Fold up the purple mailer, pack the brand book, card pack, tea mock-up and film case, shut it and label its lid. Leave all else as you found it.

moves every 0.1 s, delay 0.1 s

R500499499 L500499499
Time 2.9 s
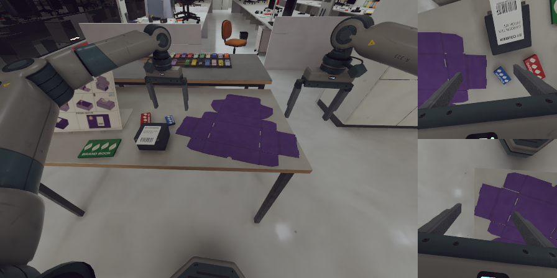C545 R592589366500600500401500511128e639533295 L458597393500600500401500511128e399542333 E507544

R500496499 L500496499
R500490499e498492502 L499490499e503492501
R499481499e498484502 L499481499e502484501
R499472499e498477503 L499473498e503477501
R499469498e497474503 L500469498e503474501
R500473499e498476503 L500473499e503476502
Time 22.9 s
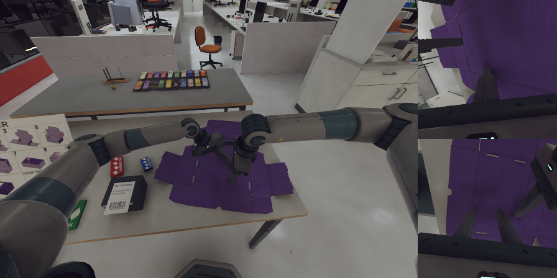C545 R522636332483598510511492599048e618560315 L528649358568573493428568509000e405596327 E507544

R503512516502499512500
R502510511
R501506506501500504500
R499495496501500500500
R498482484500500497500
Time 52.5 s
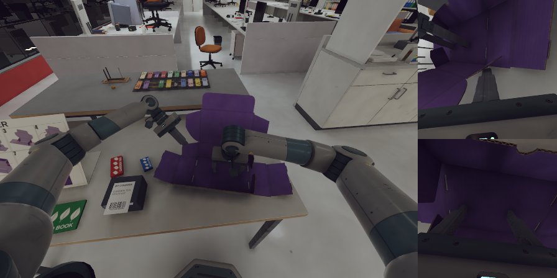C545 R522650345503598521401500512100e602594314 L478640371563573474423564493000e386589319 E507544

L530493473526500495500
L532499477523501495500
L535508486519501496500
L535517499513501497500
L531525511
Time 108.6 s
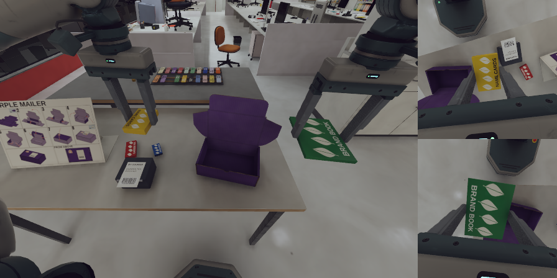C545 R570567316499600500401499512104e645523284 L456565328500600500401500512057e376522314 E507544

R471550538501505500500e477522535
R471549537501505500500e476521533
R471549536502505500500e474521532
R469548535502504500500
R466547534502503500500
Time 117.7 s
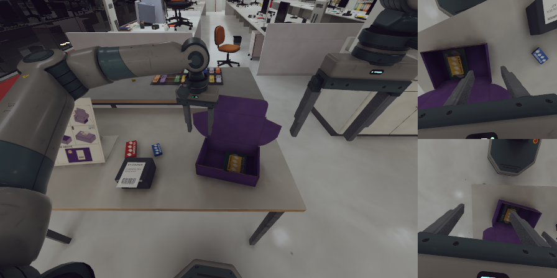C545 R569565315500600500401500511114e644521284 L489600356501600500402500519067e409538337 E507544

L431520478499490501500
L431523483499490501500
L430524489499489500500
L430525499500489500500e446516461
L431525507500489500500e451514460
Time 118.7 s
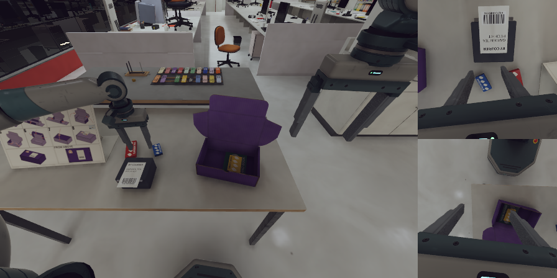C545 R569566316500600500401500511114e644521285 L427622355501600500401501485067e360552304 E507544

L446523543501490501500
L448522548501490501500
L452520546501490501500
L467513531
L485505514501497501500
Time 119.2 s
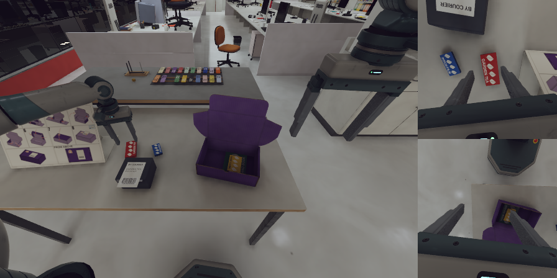C545 R569565316500600500401500511114e644521284 L402632374500600499405500469067e358556301 E507544

L498499504
hold
hold
hold
hold
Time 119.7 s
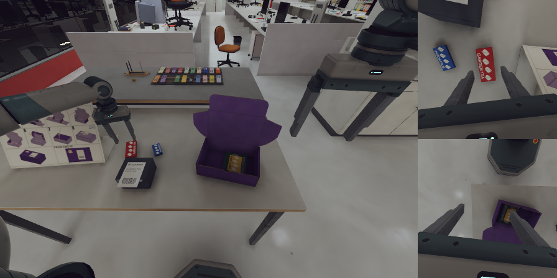C545 R569565316500600500401500511114e644521284 L400633376500600500405500468067e359557302 E507544

L502499499
L503499499
hold
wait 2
L500498499500500500515
hold
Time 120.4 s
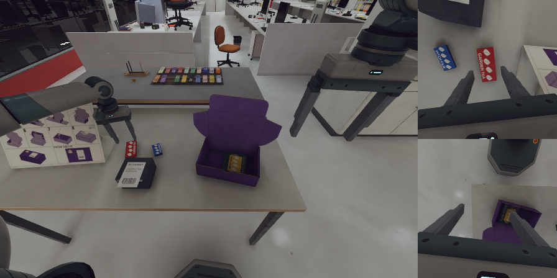C545 R569565316500600500401500511114e644521284 L401633377500600500405500468067e359557302 E507544

hold
L501499499
L501501499
L501512499
L501525499
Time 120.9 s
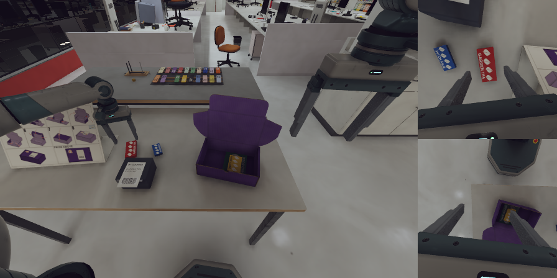C545 R569565316500600500401500511114e644521284 L401633377500600500405500468082e359557302 E507544

L500534499500501499500
L500536499e504511504
L500530499
L501521499
L501511498
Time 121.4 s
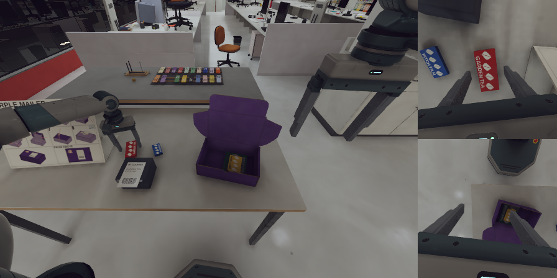C545 R569565316501600500401500511114e644521284 L401648377501600500405500469082e361561303 E507544

hold
hold
hold
hold
L500499500501500500460
L500499499501500500460
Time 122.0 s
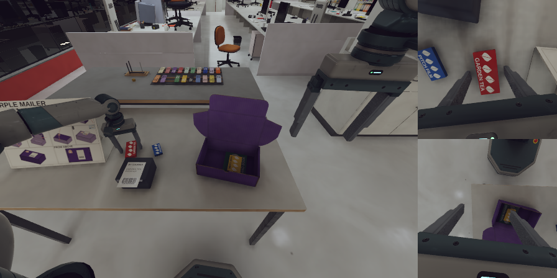C545 R569565316501600500401500511114e644521284 L401650376501600500405501469082e361562303 E507544

L500499499500500500465
hold
hold
hold
L501490499
L501479499
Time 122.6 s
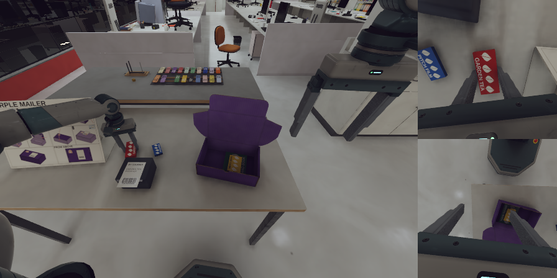C545 R569565316500600500401500511114e644521284 L401650377501600500405501469048e361562303 E507544

L505460498
L511447496500502500500
L529447492500505500500
L546458487500509501500e511484514
L559468484499511501500e517488520
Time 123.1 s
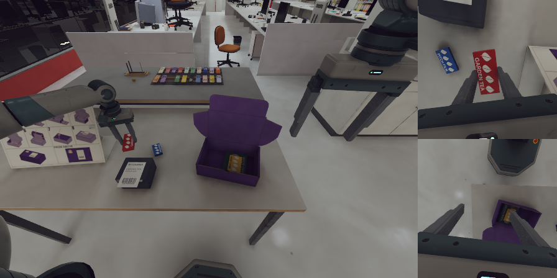C545 R569565316501600500401501511114e644521284 L405633376501600501404501471048e360557303 E507544

L564472483499512500500e521489523
L564474483499512499500e524490525
L564474482500512500500e528488527
L564474482500512500500e531488528
L564474482500512500500e533488528
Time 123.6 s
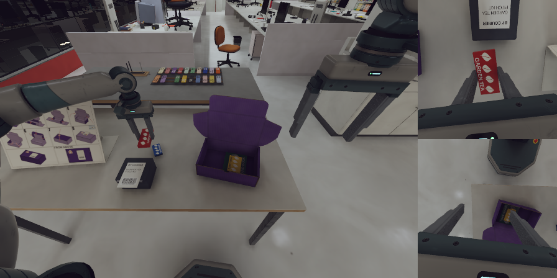C545 R569566316501600500401501511114e644521284 L433621369500600500401500489048e368552313 E507544

L564474483499512499500e536488528
L564475483499512499500e541488529
L564475483500512500500e543488528
L564474483500512500500e547485527
L564475482500511500500e549484525
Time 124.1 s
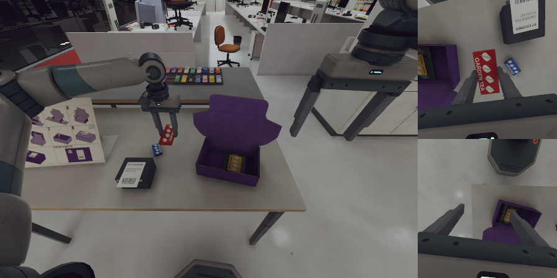C545 R569565315500600500401500511114e644521284 L462609362500600500400500508048e385545326 E507544

L560476483500511499500
L541483488500508499500
L519491494
hold
hold
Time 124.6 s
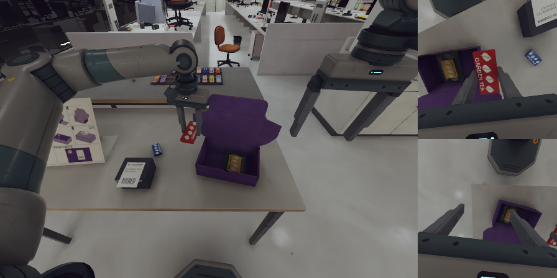C545 R569565315500600500401500511114e643521284 L484600356500600500403500523048e402539334 E507544

hold
hold
hold
hold
L499500498
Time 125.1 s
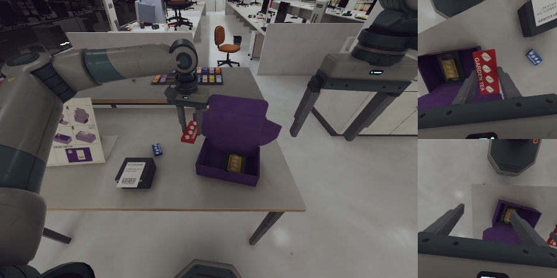C545 R569565315500600500401500511114e644521284 L485600356501600500403500523048e402539334 E507544

hold
hold
L499499499
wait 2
L520515500
L541532502
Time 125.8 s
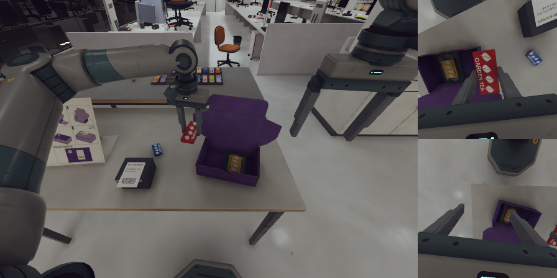C545 R569565315500600500401500511114e644521284 L485601356501600500403501522048e402539334 E507544

L555546502500500501500
L554550502
L540557500e541533511
Re500501501 L524565499e525536506
L510571499
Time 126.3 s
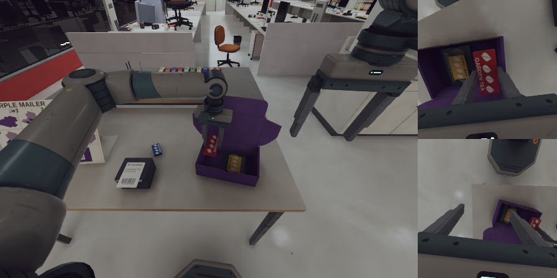C545 R569566315500600500401500511114e643521284 L505623357499600499403499522048e421550341 E507544

L503570499
L500552500
L499531500
L500514499
L499507498
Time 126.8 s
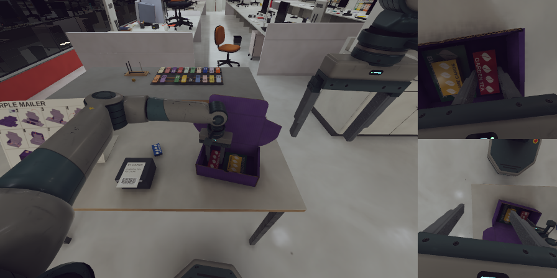C545 R569565315500600500401500511114e644521284 L508647358500600500403500522048e425566341 E507544

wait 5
L499499499
hold
hold
L499499499500500500511
hold
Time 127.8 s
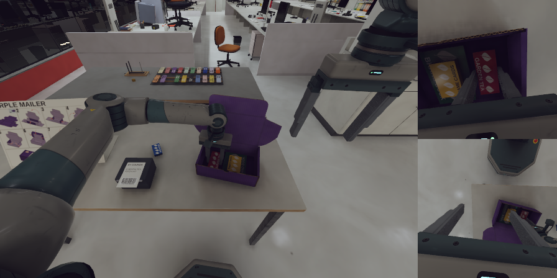C545 R569565315500600500401500511114e644521284 L507649357500600500403500522048e425567341 E507544

hold
hold
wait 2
L499473499
L499447499e496468502
Re500499501 L497428500e495456502
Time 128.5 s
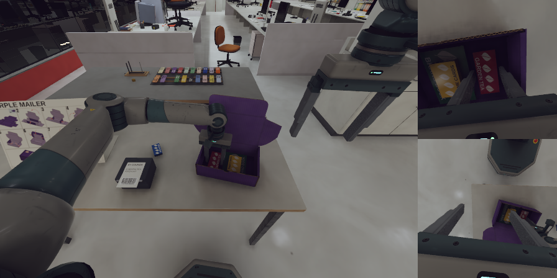C545 R569565315500600500401500511114e644521284 L507647357500600500403500522059e425566341 E507544

L492427500
L479433502
L464439504
L452446506
L444453507499499500500
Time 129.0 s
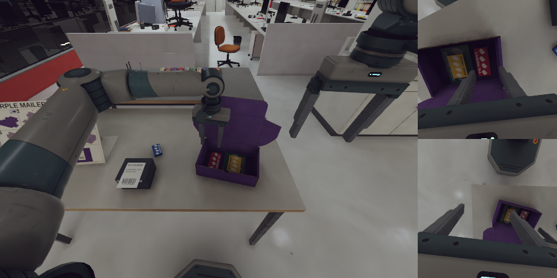C545 R569566315500600500401500511114e644521284 L501616358500600501403500522059e417548340 E507544

L439464509499496500500e451482481
L437478512500492500500
L437502515500486501500
L440524517500481501500
L442539518499478501500
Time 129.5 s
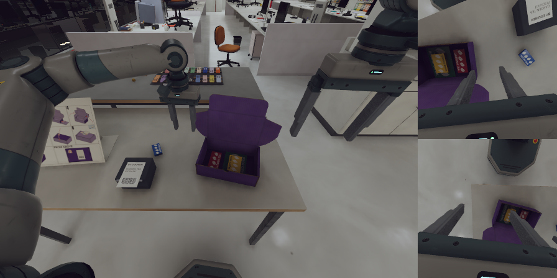C545 R569565315500600500401500511114e644521284 L474602363501600501401501513059e395541331 E507544

L444544519500477501500
L444544518500477500500e470521482
L445543518501477500500
L444543518501477500500
L448541517501478500500
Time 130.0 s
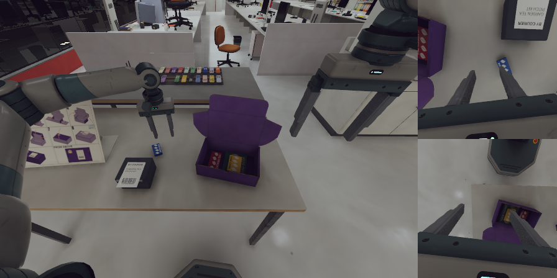C545 R569565315500600500401500511114e644521284 L448621372500600499403500477059e379551322 E507544

L464528512501485501500
L483512505
hold
L500498499500500500500
hold
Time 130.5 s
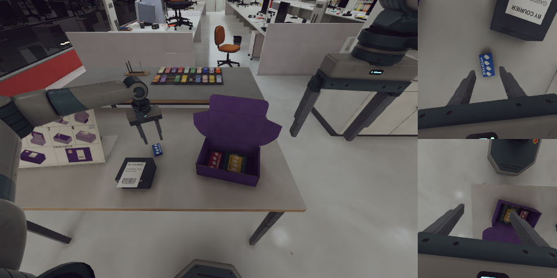C545 R569565315500600500401500511114e644521284 L434633376500600500409500458059e373557317 E507544

hold
L500499499500500500513
hold
hold
hold
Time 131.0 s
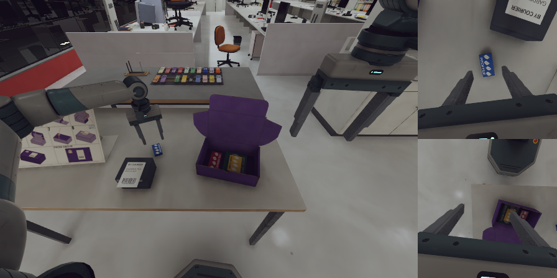C545 R569565315500600500401500511114e644521284 L434633376500600500409500458072e373557317 E507544

L501501499
L500513500
L500527500501499500500
L499536500501498500500e504516502
L500537499e505514503
L500529499e505512503
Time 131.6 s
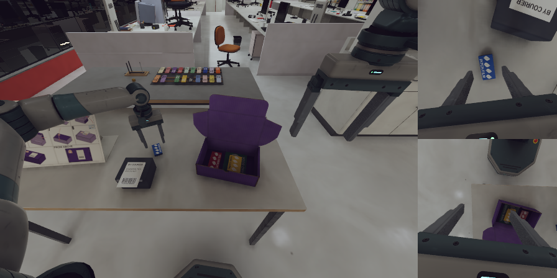C545 R569565316500600500401500511114e644521284 L434641377500600500410500457072e374561317 E507544

L500521499
L500510499
hold
hold
hold
